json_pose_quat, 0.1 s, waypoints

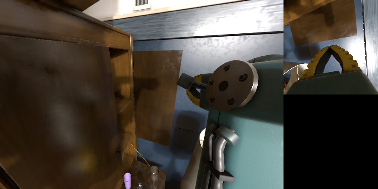R 621 -18 1779, 91 33 -26, 24 9 97, 0. Base. Camera 287 32 1879, 87 32 -38, 35 -94 0
{"arm": {"position": [0.621, -0.018, 1.779], "rotation": [0.349, 0.456, 0.649, 0.499], "gripper": 0.000}, "base": [0.000, 0.000, 0.000]}

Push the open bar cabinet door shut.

{"arm": {"position": [0.622, -0.018, 1.779]}, "base": [0.085, 0.000, 0.002]}
